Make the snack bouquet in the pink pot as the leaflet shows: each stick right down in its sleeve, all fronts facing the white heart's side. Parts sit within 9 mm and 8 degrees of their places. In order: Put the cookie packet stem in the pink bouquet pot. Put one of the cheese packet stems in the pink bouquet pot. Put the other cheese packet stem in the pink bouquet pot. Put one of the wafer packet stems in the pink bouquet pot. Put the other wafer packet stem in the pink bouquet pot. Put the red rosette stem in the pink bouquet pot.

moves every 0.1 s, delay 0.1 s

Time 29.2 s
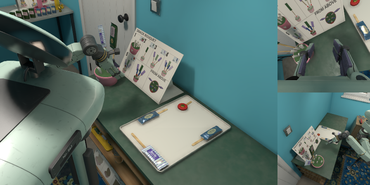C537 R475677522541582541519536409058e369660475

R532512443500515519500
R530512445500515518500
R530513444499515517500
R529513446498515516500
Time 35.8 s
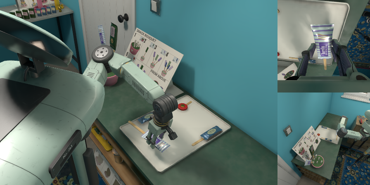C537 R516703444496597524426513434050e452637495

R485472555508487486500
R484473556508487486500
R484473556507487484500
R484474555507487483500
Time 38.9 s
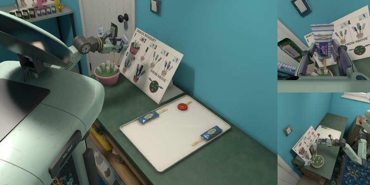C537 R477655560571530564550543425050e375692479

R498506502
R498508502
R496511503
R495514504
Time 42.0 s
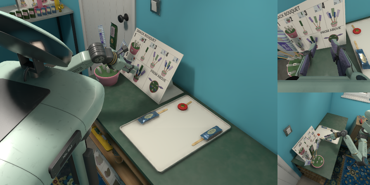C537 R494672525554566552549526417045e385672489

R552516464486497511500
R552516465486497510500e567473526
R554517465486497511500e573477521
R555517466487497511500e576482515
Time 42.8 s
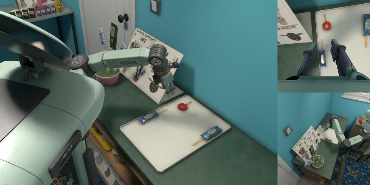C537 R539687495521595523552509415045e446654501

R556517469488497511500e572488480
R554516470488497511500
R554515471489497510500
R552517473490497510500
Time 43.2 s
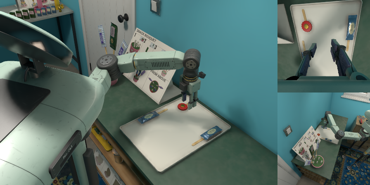C537 R563693482503600506555504416045e477652489

R548517475490497509500
R542516478491498508500
R534516482493499507500
R525516486496499505500
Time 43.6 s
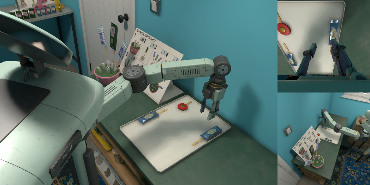C537 R582700471488599491558500418045e503656468

R515515492498499503500
R506513497
R501509500
R500505501
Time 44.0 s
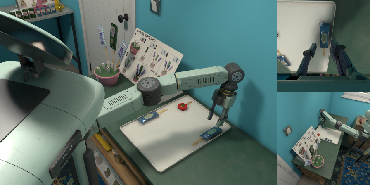C537 R587706467484598488559500419045e509659461

hold
hold
hold
hold
hold
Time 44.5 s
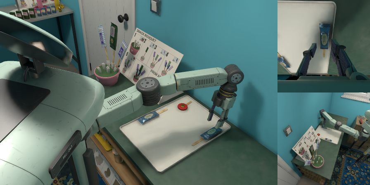C537 R587707467484598489558500419045e509659461

R499503499
R498507498
R496514496
R495519495499501500500
R495519496
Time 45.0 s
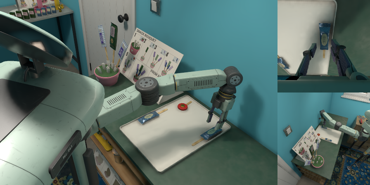C537 R586711466484598489558500419045e506662465

R497515498
R499512499
R500510500
R500506500
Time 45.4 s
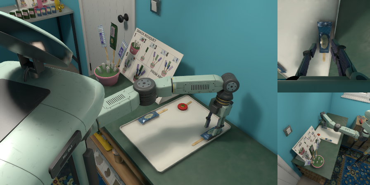C537 R585717465484598488558500418045e505665467

hold
R498500502
R497500504
hold
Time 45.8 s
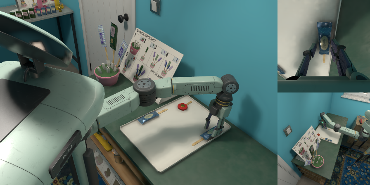C537 R585718466484598488558500418045e504665468

R499501501
R500504500
R500507500
R500507500
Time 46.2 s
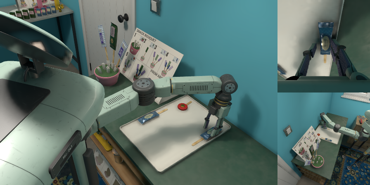C537 R584719466484598488558499418045e504666469

hold
R500501501
R500500500500500500460
R500500500500500500460
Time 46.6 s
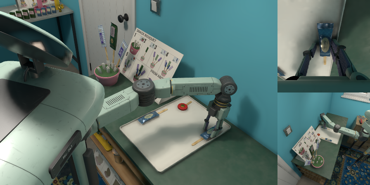C537 R584721467484598488558499418045e504666469

R500500500500500500460
R500500500501500500461
hold
R500500500500500500500
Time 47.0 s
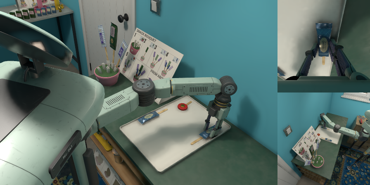C537 R584721466484598489558500418036e504666469

hold
hold
R500495500
R499489500
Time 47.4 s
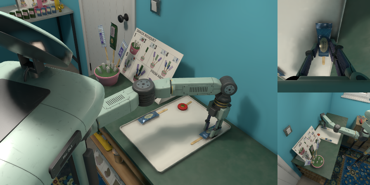C537 R584721466484598488558500418035e504666469

R495480502501500499500
R489472506502500497500
R477468512504500494500
R465468517506500491500
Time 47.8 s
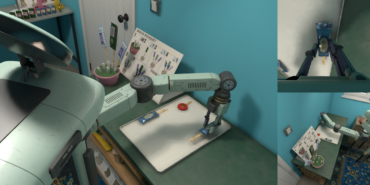C537 R581711468487599491558500418035e496660477

R457470521508500489500e441485544
R452471524508500488500e435487540
R450473525508500488500e432489533
R449474527509500488500e428490527
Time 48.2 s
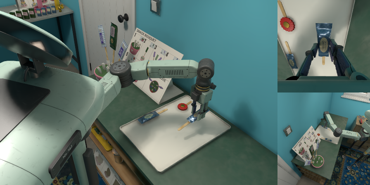C537 R562698478505600503558500418035e468654494

R450476527509500488500e431492519
R448475529510500488500e427495514
R449476529509500488500
R450477529509500487500
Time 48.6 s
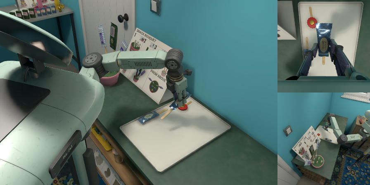C537 R541688490524595517558500418035e437652501

R450478531509500487500
R449477532509499487500
R450478532509499488500e433522487
R450479533509499487500
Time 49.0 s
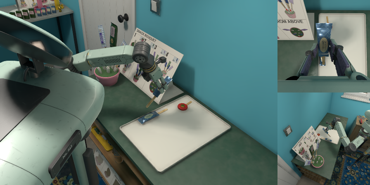C537 R519678503542586530558500419035e406658498

R451481534509500487500
R452481536509499488500
R451482537508499487500
R450483538508499487500
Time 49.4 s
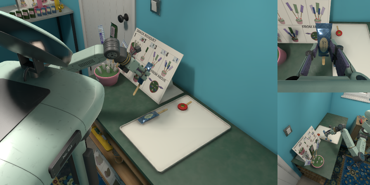C537 R498669518557571540559499419035e382673487

R452486539508499487500
R452487541508498487500
R453489542507499487500
R454491543507499487500
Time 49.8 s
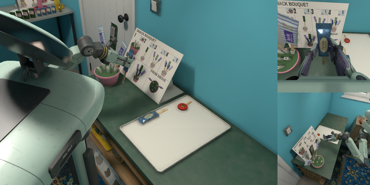C537 R478663535569554548559496419035e371689476

R454494545506498487500
R456497545506498488500
R457501547505499488500
R458503548505498488500
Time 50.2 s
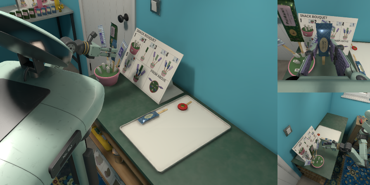C537 R459661555577536553559492420035e371702470

R459506549505498488500
R462508547504498488500
R468510541503499490500
R475511533503499492500
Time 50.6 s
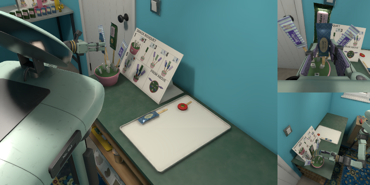C537 R442664576581519555558486420035e376708472

R486509519
R496506508
R500503501500499500500
hold
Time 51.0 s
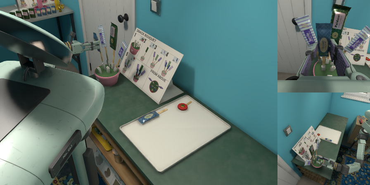C537 R437667583582513556558484420035e378709473

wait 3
R500500500
hold
hold
R500501500
R500502500500501499500
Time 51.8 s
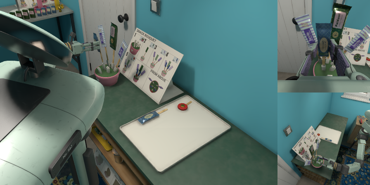C537 R437668583581513557558484420035e378709473

R501504500
R501506500
R502511499
R502515499
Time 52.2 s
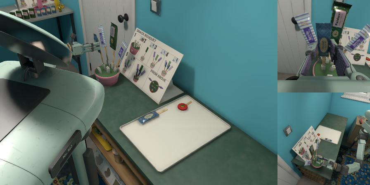C537 R437670583582512556557484420035e378711472

R503517499
R503516499
R502511499
R501507499
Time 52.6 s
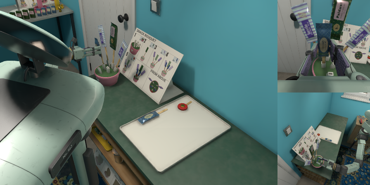C537 R438677582582512556557484420035e379715470

hold
hold
hold
R500500500500500500517
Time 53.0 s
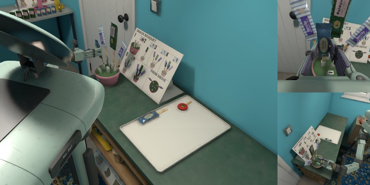C537 R438678582582512556557484420035e380716470

hold
hold
hold
hold
